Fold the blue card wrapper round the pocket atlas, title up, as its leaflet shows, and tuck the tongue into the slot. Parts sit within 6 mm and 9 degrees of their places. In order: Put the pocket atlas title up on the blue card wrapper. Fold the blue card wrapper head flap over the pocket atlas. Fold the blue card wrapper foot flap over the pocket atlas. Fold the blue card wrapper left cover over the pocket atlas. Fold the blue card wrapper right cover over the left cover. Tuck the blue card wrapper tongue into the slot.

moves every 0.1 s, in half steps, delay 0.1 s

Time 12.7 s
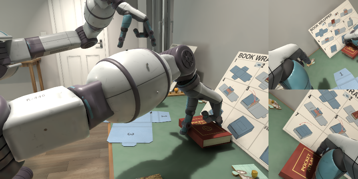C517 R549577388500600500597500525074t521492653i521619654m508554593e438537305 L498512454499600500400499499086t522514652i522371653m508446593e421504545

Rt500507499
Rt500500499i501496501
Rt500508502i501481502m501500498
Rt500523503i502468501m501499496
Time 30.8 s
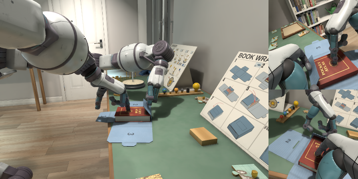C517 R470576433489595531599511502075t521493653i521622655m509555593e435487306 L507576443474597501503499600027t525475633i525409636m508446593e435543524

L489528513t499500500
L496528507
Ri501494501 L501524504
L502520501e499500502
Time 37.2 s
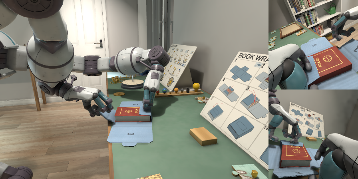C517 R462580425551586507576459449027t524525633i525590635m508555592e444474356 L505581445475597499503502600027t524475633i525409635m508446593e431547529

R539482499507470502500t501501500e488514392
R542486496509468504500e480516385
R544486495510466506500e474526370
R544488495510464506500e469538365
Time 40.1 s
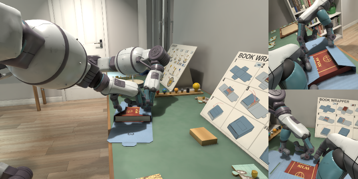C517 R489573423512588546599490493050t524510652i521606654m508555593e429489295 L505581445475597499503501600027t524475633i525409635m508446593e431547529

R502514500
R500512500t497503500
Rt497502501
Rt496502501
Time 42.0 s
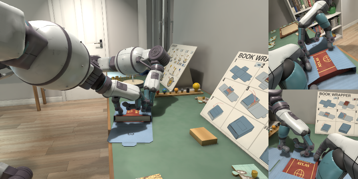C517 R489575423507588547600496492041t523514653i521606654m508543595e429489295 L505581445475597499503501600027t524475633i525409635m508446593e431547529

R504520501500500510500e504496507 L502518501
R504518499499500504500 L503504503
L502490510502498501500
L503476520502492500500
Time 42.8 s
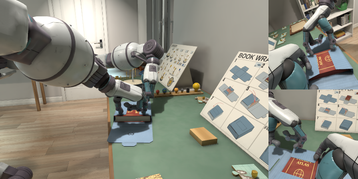C517 R490576423502588547600502492041t523513653i522605654m508543595e429486297 L505575453479598496483500599028t524475633i524407637m508446593e426544537

L496496544501446487500e431492579
L496500542501446487500e433490570
L495502540503446487500
L496500542505446486500
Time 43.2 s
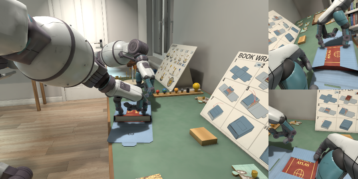C517 R490576423502588547600502492041t523513654i522605654m508543595e429487297 L504574463491599492445502584027t524475633i525409635m508446593e411542554

L496500544505446488500
L497504548507446488500
L498508552511446487500
L496510552514448488500
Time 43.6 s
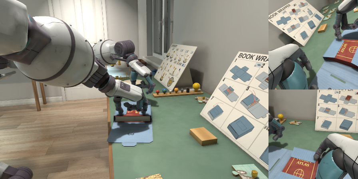C517 R490576423502588547600502492041t523513654i522605654m508543595e429486297 L503574473503600496416504555027t524475633i525409635m508446593e399539564

L498514552514448490500e479490515
L499522548515446492500
R500518502500500502500 L500530543513446495500
L503536528508456498500
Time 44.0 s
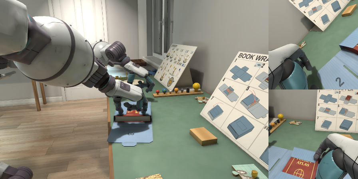C517 R490576423502588547600502492041t523513654i522605654m508543595e429486297 L502577485509599508402507518027t524475633i525409635m508446593e393537568

L504540516504466501500
L504540507502476501500
L505532503502482500500
L502520501
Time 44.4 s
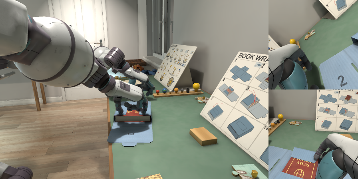C517 R490576423502588547600502492041t523513654i522605654m508543595e429487297 L502585488507599512400507495027t524475633i525409635m508446593e395541566

hold
L502504501500500502500
hold
hold
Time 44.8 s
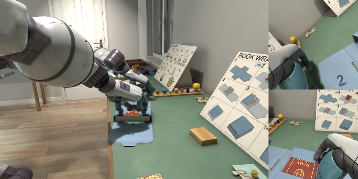C517 R490576423502588547600502492041t523513654i522605654m508543595e429487297 L502586488506599513401507492027t524475633i525409635m508446593e396543565

L500512500
R500520500t498500500i500501500 L498522500e495502503
L500522500e498500500
L503514497
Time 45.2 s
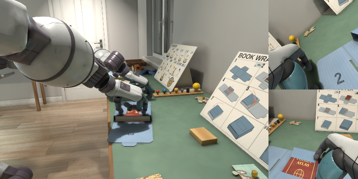C517 R490576423502588547600502492041t523513654i522605654m508543595e429487296 L501589488506599513401507492027t524475633i525409635m508446593e396543566

L502510493
L502508491t501500501
L502508489t502500501
L502508491
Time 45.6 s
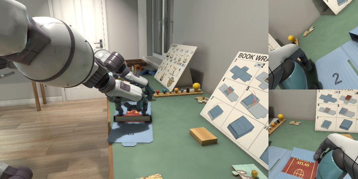C517 R490576423502588547600502492041t523513654i522605654m508543595e429487296 L501589487506599513401507492026t522474633i525409635m508446593e396543565

L501508496t503501501
Lt503501501
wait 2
R500520502 L503508495t503502502
L502508491
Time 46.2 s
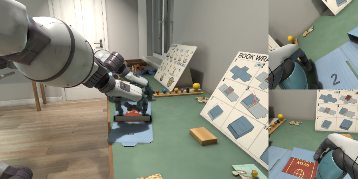C517 R490576423502588547600502492041t523513654i522605654m508543595e429487296 L501589486506599513401507492026t523473633i525409635m508446593e397543565

Lt504502502
L501508494
hold
Lt506503501
L501508496
L501504498501500504500t507503501
L501500498500500508500
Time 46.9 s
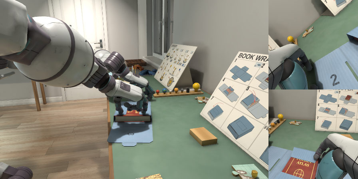C517 R490576423502588547600502492041t523513654i522605654m508543595e429487296 L501589486506599513401507493026t522474633i525409635m508446593e397543564

L503498497500498516500
L505496495497498523500
L505496495494502526500
L504496493492506527500
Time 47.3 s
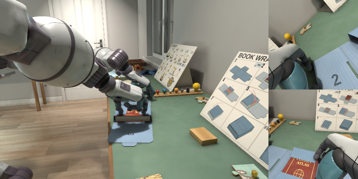C517 R490576423502588547600502492041t523512654i522605654m508543595e429487296 L501588486495599512400495492027t525474634i525409635m508446593e400542562

R499520502 L504496493488510526500
L504498491482514521500t504502500e509492496
L504498491481516515500
L502496491480516509500
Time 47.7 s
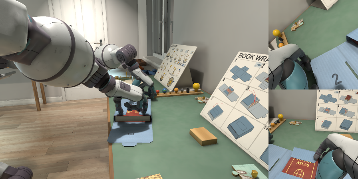C517 R490576423502588547600502492041t523512654i522605654m508543595e429487296 L501587485478597504403478502028t525475634i525409635m508446593e403541561

L502496493478520503500
L503496495477524497500
L503498495476524496500t502500500
L503500495474522496500
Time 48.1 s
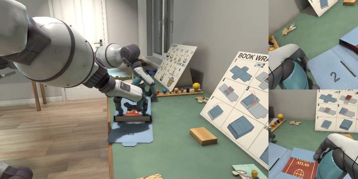C517 R490576422502588547600502492041t523512654i522605654m508543595e429487296 L502586484475596492405477521029t527476633i525409636m508446593e401542562

L502502491472520496500t499499499i500501499
L503504489470518497500t497498500i500502499
L506506482468516504500
L506508476469514510500t497499500
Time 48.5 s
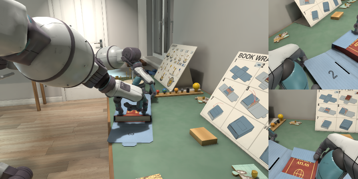C517 R490576422502588547600502492041t523513654i522605654m508543595e429487296 L502585481475594477409486539028t527475633i525409635m508446593e397546564

L507510469473512515500e519520479
L506512468474508521500
L505512464477504522500
L502512467479502522500
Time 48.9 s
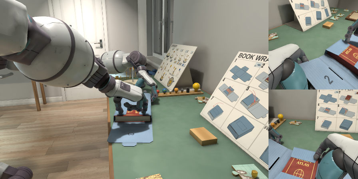C517 R490576423502588547600502492041t523513654i522605654m508543595e429487296 L502586474463584460414486550026t524474633i525410635m508446593e401551560

L502506475487500514500
L502500481493498506500i500499500
L500488484499498496500
L500482484502498489500
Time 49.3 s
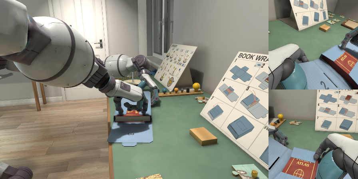C517 R490576423502588547600502492041t523512654i522605654m508543595e429487296 L502586468455575451416483552027t524474633i525410635m508446593e404555556

L499476480502498481500
L496480474501500477500i500500501
L495484470500500473500
L495490470497500470500e476500518
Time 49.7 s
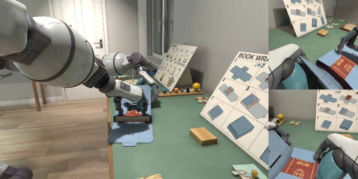C517 R490576423502588547600502492041t523512654i522605654m508543595e429487296 L502582463465580452414493551027t524474633i525409635m508446593e402554558

L492496469496500468500
L492500467497500470500
L494504467496500474500i500501499
L495508472497502478500i500501499
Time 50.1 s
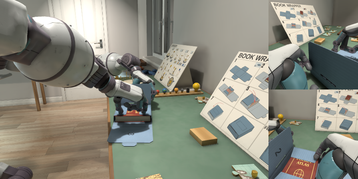C517 R490576423502588547600502492041t523513654i522605654m508543595e429487296 L501580456484586451415513551027t524474633i525409636m508446593e397555561

L496508476497504486500
L497508478497504495500
L499508480
L502508485500504500500i500499501
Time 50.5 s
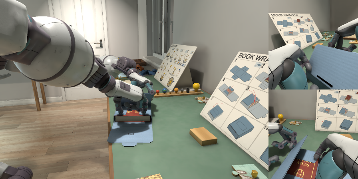C517 R490576423502588547600502492041t523513654i522605654m508543595e429487296 L500581451493586449417524551026t524474633i525411634m508446593e395558561

L502510489
L502512493i499497502
L503514495
L501516496500502502500
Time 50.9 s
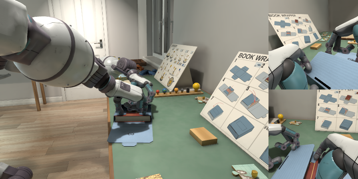C517 R490576423502588547600502492041t523513654i522605654m508543595e429487296 L500581449493586449418525552026t524474633i525411634m508446593e396558560

Li499496502
hold
Li499496503
Li499495503
Rt498500499i499497497m501511498
R499514496t499503493i500493491 L503516497
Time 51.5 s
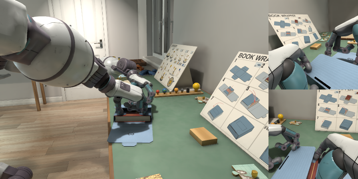C517 R490576423502588547600502492041t523513654i522605654m508543595e429487296 L500582449493586449419525552026t524474633i525411634m508446593e396559560

R500508490t500508485i501490486 L503518497i499495503
R500494482t500511481i503490484e488514478 L503520497502504501500i499494504
R499482471498498500500t501505489i502496492e478516462 L501520498
R500474449496494501500t501504493i501496495 L501520498501504504500
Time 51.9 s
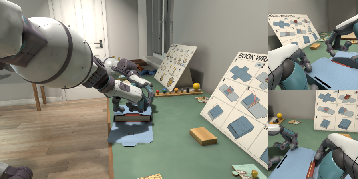C517 R489575420501588547600503493030t524523637i524593638m509554593e428488294 L501582449494586449420526554026t524474633i525411634m508446593e396559560

R502472432492488500500t500504497i499501502e453500444 L501524498501504506500i498493504
R505478437484478496500t500505497i499500502m500500497e457500449
R509490446478468495500t500500499i500499499m500500501e472506468 L503526497503502503500
R511498454474464494500t500498502i500499498m500501500e477504473 L503526497i498493504
